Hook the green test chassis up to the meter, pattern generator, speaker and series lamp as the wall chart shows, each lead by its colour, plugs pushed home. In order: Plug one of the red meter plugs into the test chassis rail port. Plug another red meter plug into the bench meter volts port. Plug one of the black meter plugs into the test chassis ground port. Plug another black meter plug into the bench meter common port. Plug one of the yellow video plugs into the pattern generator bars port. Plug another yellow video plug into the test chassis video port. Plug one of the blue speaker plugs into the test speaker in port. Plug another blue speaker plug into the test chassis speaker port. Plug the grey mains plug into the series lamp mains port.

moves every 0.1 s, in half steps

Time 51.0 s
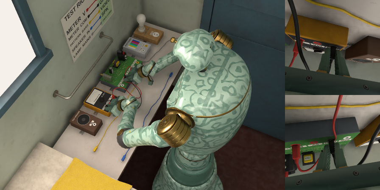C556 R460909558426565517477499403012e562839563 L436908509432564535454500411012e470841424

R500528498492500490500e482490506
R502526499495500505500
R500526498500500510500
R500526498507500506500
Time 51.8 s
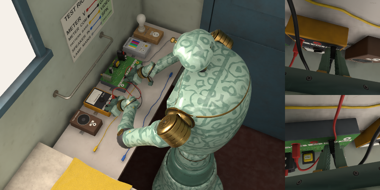C556 R460909558427565520476503403012e562840562 L436908509432564535454500411012e470841424

hold
hold
hold
R500512498499500498500
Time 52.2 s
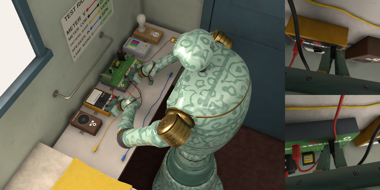C556 R461909558426565517477500403012e563839563 L436908509432564535454500411012e470841424

R500502498500500500500
R499500498500500500500
R499502498
hold
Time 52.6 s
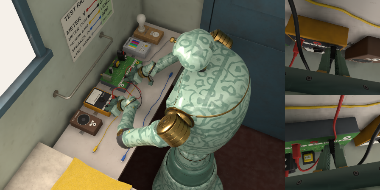C556 R461908558425564518477500403012e563840563 L436908509432565535454500411012e469841424

hold
R499502498498500500510
R499502498498500500506
hold
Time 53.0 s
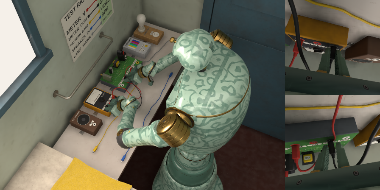C556 R461909557425564518477499403018e563840562 L436908509432565535454500411012e469841424

hold
R500498502
R500492502
R500490502
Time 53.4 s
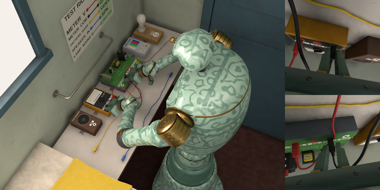C556 R461907558426564518477499403018e564839563 L436908509432565535454500411012e469841424

hold
hold
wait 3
R495502503
hold
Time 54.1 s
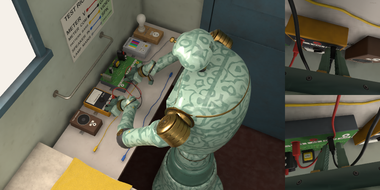C556 R460907558426564518477499403018e564839563 L436908509432565535454500411012e469841424

hold
hold
R500502502500500500482
hold
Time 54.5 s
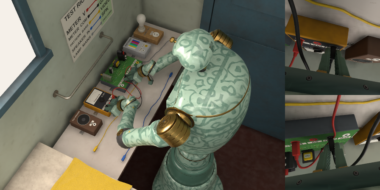C556 R460907558425564518477499403012e564839563 L436908509432565535454500411012e469841424

hold
hold
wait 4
R498516501495500488500
R496526501490500479500
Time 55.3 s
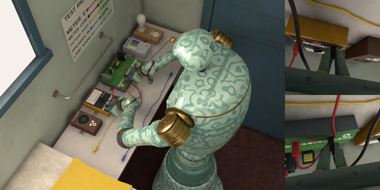C556 R460907558428568516477498403012e562838564 L436908509432565535454500411012e469841424

R500526500492500490500
R502526500496500507500
R502526500502500511500
R500526498509500506500
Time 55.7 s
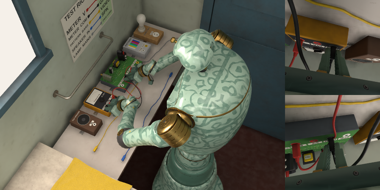C556 R460907558423562516477497403012e564839563 L436908509432564535454500411012e470841424

R498524500510500494500
R496526499506500483500
R498526501499500485500
R498526501492500492500
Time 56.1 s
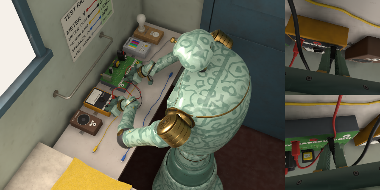C556 R460907558426565518477501403012e563840562 L436908509432564535454500411012e470841424

hold
hold
hold
R500514500498500500500e498498501 L500508498499500498500
R500502500500500502500 L500500498500500500500
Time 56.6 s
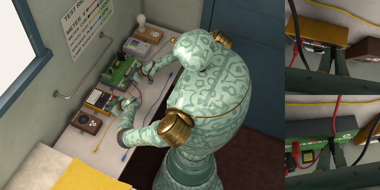C556 R460907558426564517477499403012e563839563 L436908509432564535454500411012e469841424

R500498500 L500496498
hold
R500498500
hold
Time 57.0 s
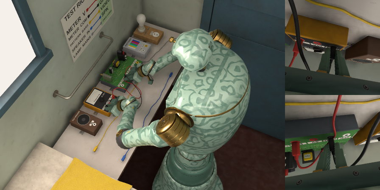C556 R460907558426565517477499403012e563838564 L436908509433565536454501411012e469841423

L500494498
hold
hold
R500490500
R500480498
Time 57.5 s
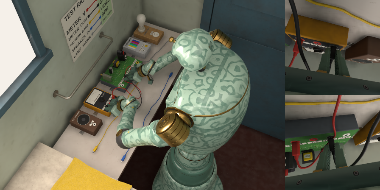C556 R460907558426565517477499403012e563838564 L436908509433565535454501411012e469841423

R500472498
R500472498
R502476500
R502478499
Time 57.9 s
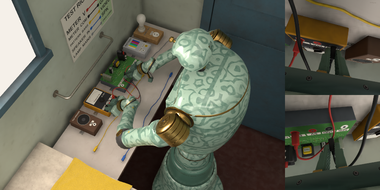C556 R460901558426565517477499403012e565836566 L436908509433565535454501411012e469841423

R500486498
R500494498
hold
hold
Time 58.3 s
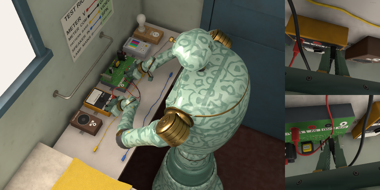C556 R460899558426565517477499403012e565835567 L436908509433565535454501411012e469841423

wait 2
R502498499
R503498497
L500496498
R502498499
hold
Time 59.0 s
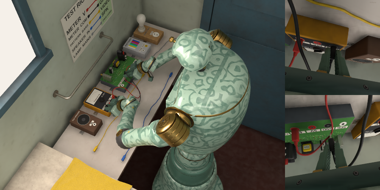C556 R460899558426565517477499403012e565835567 L436908509433565535454501411012e469841423

hold
R510502502500500502500
R518504504
R516510504
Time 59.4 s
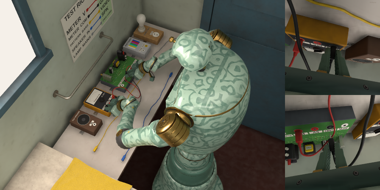C556 R462899558425564517477499403012e567835567 L436908509433565535454501411012e469841423

R510516500
R506518499
R502518499
R496512499
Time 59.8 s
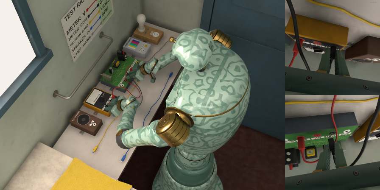C556 R463904559425564517477499403012e568837566 L436908509433565535454501411012e469841423

R490504498
R485500494
R485500494
R491498496
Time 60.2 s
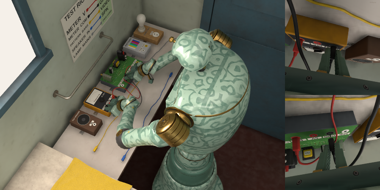C556 R460904558425564517477499403012e565838565 L436908509433565535454501411012e469841423

R498498500
R502502500
R502506500
R500510498
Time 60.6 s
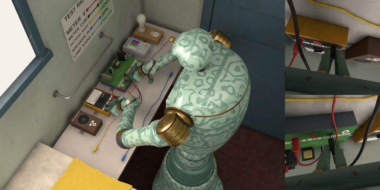C556 R460905558425564517477499403012e565838564 L436908509433565535454501411012e469841423

R502514499
hold
hold
hold
R500512498499500496500
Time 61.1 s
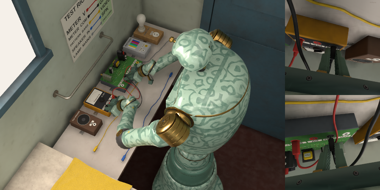C556 R460906558425564517477499403012e565839563 L436908509433565535454501411012e469841423

R500518500498500491500
R500522500496500489500
R500524500496498489500
R502518499500500500500
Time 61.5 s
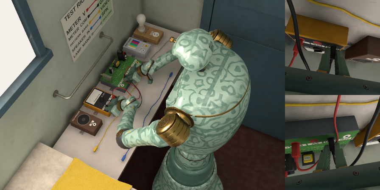C556 R460908558428568516477499403012e562838564 L436908509433565536454501411012e469841424

R504518499504500511500
R502518499501500504500
R500518500498500491500
Re482488508
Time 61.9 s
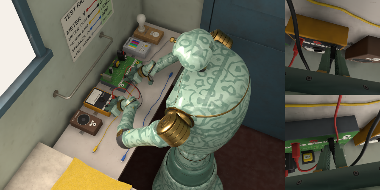C556 R460908558425564517477499403012e564839563 L436908509432565536454501411012e469841424

R502518499497500493500
hold
hold
R502508499498500500500
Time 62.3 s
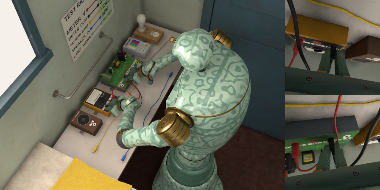C556 R460908558426565517477499403012e563838564 L436908509432565536454501411012e469841424

R502500499500500502500
R502498499
R502496499
hold
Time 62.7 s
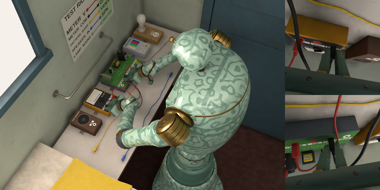C556 R460908558425564517477499403012e564839563 L436908509433565535454501411012e469841423

hold
R502496499500500500510 L500498498500500502510
hold
hold
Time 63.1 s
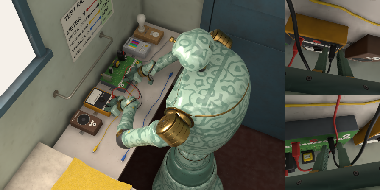C556 R460907558425564517477499403022e564839564 L436907508432564535454500411022e469841423

hold
R509492498 L512490495
R524478495 L530472485
R546460488 L553454467500500498500e491508451
